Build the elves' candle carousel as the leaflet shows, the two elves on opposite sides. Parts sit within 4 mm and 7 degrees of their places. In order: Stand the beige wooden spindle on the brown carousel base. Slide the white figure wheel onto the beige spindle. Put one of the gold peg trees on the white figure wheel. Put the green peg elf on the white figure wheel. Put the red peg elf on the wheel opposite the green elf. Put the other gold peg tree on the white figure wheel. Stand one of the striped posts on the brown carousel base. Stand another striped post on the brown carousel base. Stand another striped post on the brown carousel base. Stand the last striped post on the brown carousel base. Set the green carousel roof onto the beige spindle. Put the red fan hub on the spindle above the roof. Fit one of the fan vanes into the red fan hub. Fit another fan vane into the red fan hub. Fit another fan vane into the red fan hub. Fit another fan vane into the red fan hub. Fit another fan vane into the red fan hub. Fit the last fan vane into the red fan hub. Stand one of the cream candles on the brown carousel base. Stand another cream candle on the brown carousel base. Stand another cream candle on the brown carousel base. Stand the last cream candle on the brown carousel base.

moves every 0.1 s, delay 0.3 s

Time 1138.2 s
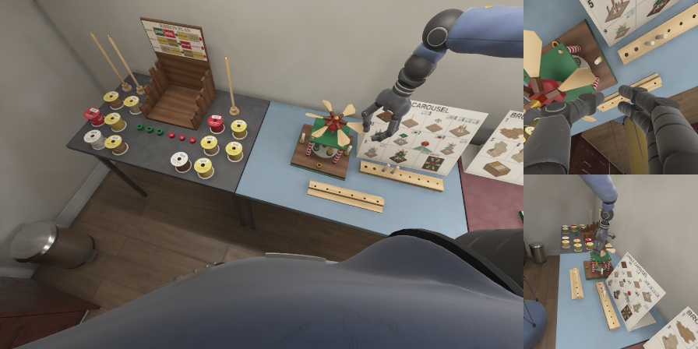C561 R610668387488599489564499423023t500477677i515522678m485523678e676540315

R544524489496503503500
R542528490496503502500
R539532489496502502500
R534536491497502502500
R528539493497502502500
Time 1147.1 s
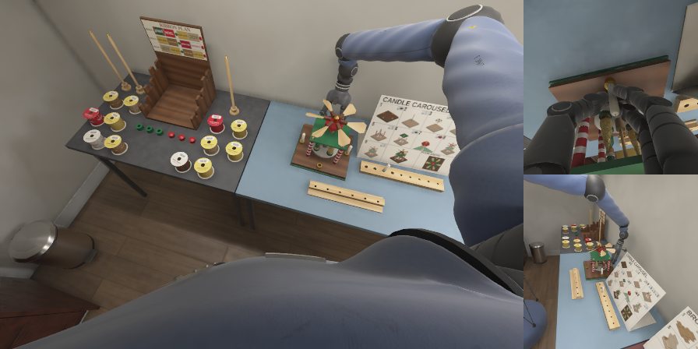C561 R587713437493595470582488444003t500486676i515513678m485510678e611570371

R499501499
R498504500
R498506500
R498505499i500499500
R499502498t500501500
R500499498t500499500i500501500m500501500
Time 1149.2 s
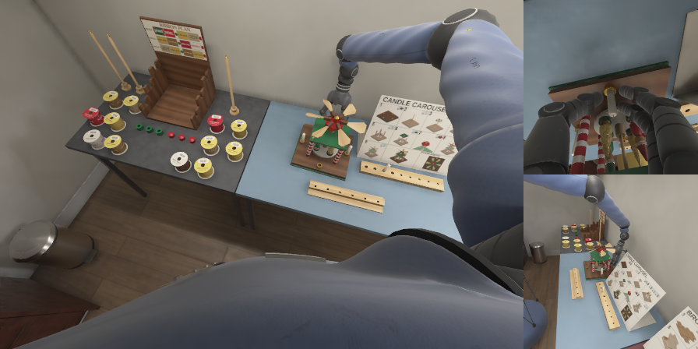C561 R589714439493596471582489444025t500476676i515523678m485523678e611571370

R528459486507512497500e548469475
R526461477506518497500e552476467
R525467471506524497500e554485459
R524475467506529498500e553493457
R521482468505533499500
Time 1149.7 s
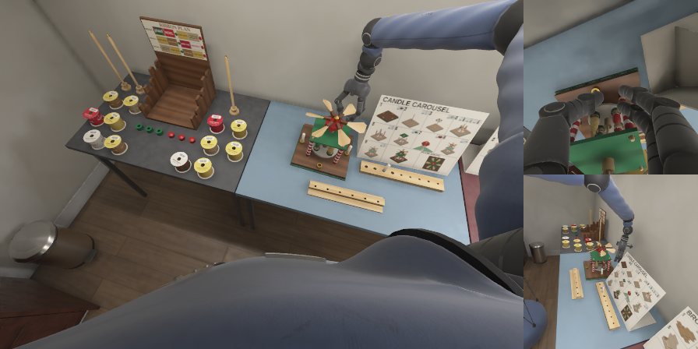C561 R603696438494599484575494434023t500477676i515522678m485522678e635555359

R519488469505535500500
R517493472505534501500
R516496473505534502500
R515498474505535503500e528506461
R515499475505535504500e525504462
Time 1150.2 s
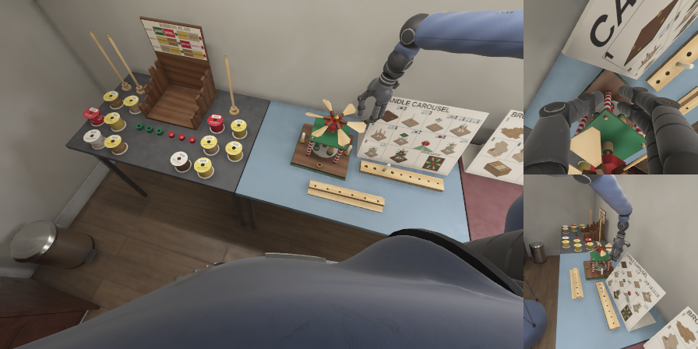C561 R615684423493600500528502404023t500477676i515522678m485522678e663550334

R514500476505534505500
R515502476505534506500
R515504476505534507500
R515506476504534508500
R515508476504534508500
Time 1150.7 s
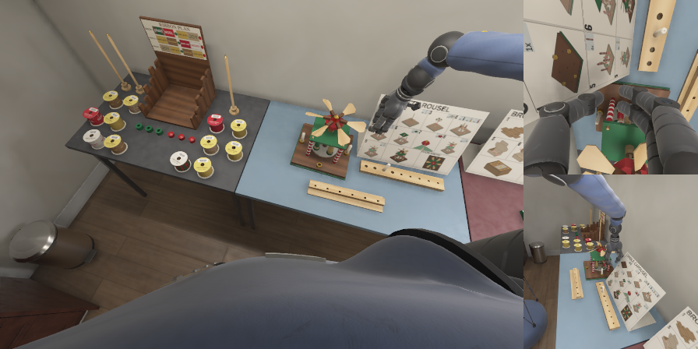C561 R623683411493599513470511405023t500477676i515522678m485522678e678552311

R515509475505534509500e514502463
R516512473505533510500e512499465
R518515471504533510500
R520521467503532509500
R522526463502529508500
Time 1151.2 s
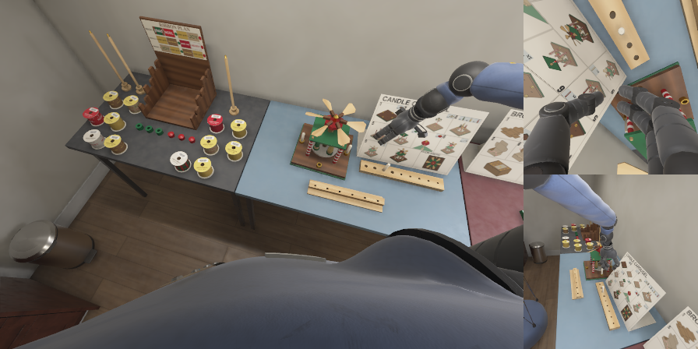C561 R631687399493596526418509444023t500477676i515522678m485522678e688555290

R518524468501522506500
R513519477501514504500
R506510487501507502500
hold
hold
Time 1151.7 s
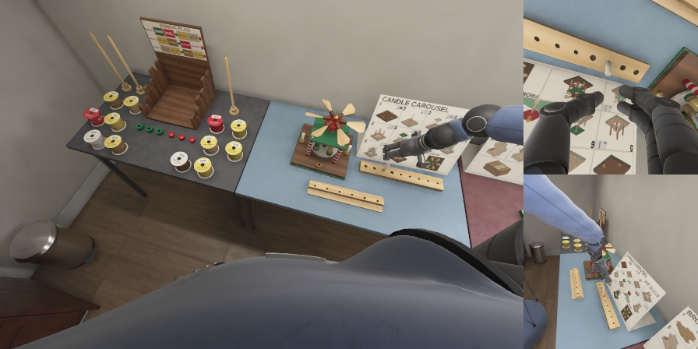C561 R643700381496593536400495503023t500477676i515522678m485522678e692555275

hold
R499504499
R499510499
R499517500
R499522500500500499500
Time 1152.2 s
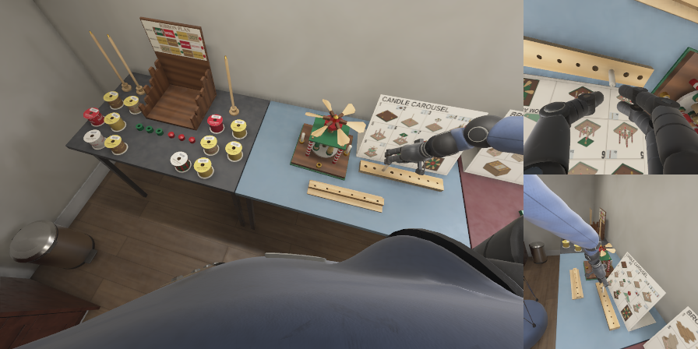C561 R645703378497593537401493510023t500477676i515522678m485522678e693555272

R499524499
R499523499t500503500i500496500m500496500
R499518498t500501500i500498500m500499500
R499512498t500501500m500499500
R500505498i500499500m500499500
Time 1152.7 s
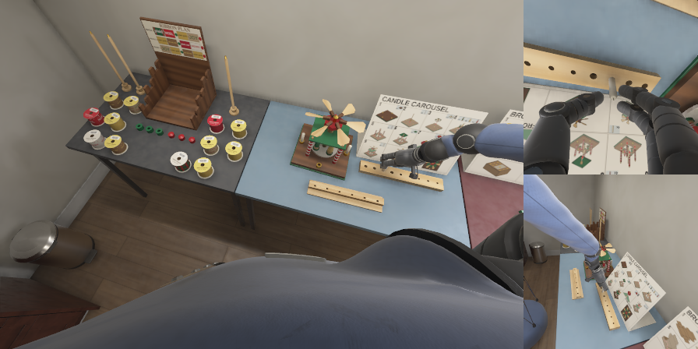C561 R645714378498593536401494509023t500477676i515522678m485522678e691559279

R499500499t500501500
Rt500502500i500498500m500497500
Rt500504500i500495500m500495500
Rt500504500m500495500
Rt500504500i500495500m500495500
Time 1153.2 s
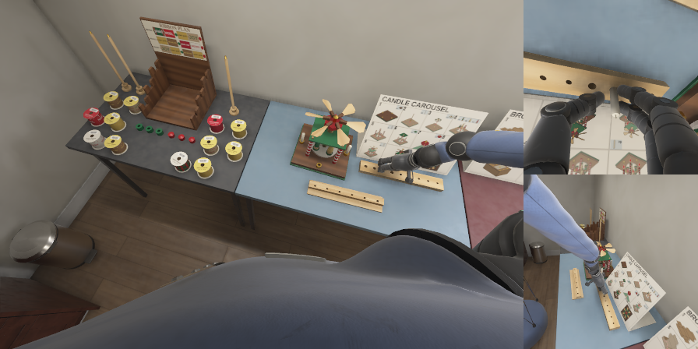C561 R645720378498593536401494509018t500479676i515519678m485519678e690561282

Rt500504500i500495500m500495500
Rt500504500i500495500m500495500
Rt500504501i500495500m500495500
Rt500499501i500499500m500495500
Rt500501499i500498499m500499499
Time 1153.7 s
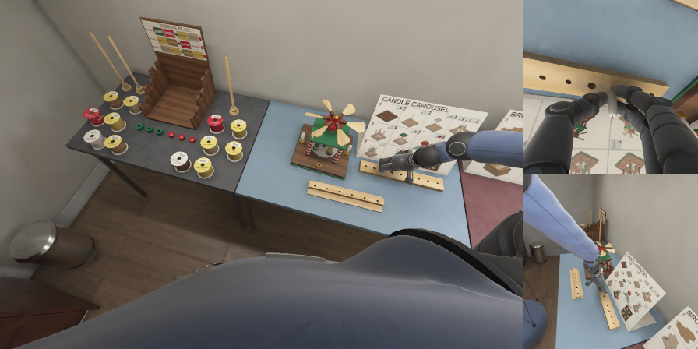C561 R645720378498593536401494509006t500484676i515513678m485513678e690561282

hold
Rt500505498i500496499m500499499
Rt500504499m500498500
hold
R499495499
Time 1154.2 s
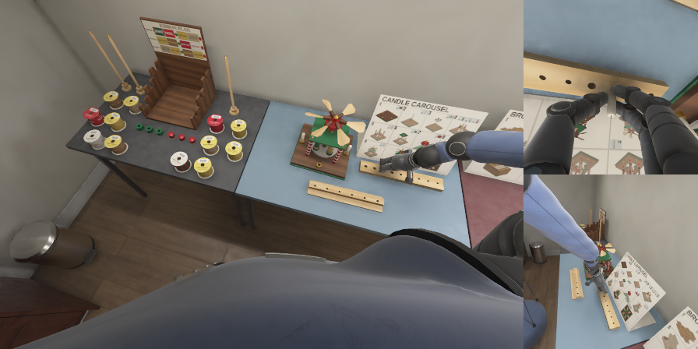C561 R645720378498593536401494509004t500485676i515512678m485510678e690561282

R499491499
R499487499
R500485499
R500488499
hold
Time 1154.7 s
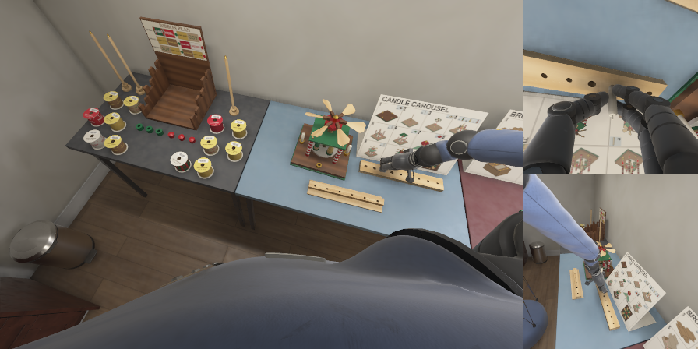C561 R644718378498593536401494509002t500486677i515511679m485510679e690560282

hold
hold
R499498499
R498497499
R492491496500501500500
